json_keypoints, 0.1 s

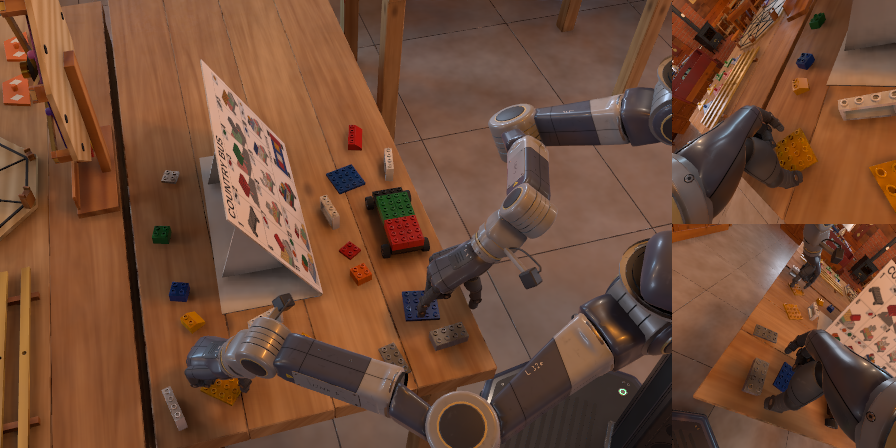R 356 136 76, -2 3 -100, 83 56 0, 54, tips 15 0 125, 15 94 125, 6 44 74, -10 40 66, -21 39 60. L 677 382 25, 0 0 -100, -100 8 0, 49, tips 15 -3 124, 15 -90 126, 6 -43 74, -10 -40 66, -22 -39 60. Base. Camera 272 844 1129, 25 -59 -77, -92 -38 0
{"right": {"points": [357.8, 131.5, 195.6, 325.0, 115.1, 75.6, 386.3, 156.1, 75.9], "thumb": [15.4, 0.0, 124.8], "index": [15.1, 93.9, 125.2], "middle": [6.2, 43.5, 74.1], "ring": [-9.8, 40.1, 66.1], "little": [-21.2, 39.2, 59.7]}, "left": {"points": [677.3, 382.3, 145.2, 642.6, 384.6, 25.4, 710.9, 379.4, 25.1], "thumb": [15.1, -3.2, 124.3], "index": [15.2, -90.1, 125.6], "middle": [6.2, -43.3, 74.0], "ring": [-10.3, -39.9, 66.1], "little": [-21.7, -38.8, 59.7]}, "base": [0.0, 0.0, 0.000]}

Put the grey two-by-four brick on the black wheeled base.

{"right": {"points": [343.9, 150.9, 171.1, 315.6, 127.7, 51.0, 372.4, 175.0, 51.2], "thumb": [15.4, -0.3, 124.8], "index": [15.1, 94.1, 125.8], "middle": [6.3, 43.5, 74.2], "ring": [-9.8, 40.1, 65.7], "little": [-20.5, 39.2, 59.4]}, "left": {"points": [676.8, 381.9, 144.0, 642.4, 384.5, 24.1, 710.7, 379.5, 23.9], "thumb": [15.5, -3.4, 124.3], "index": [14.4, -90.2, 125.7], "middle": [6.2, -43.5, 73.7], "ring": [-10.3, -40.1, 65.4], "little": [-21.5, -39.7, 59.3]}, "base": [-0.1, 0.2, 0.000]}
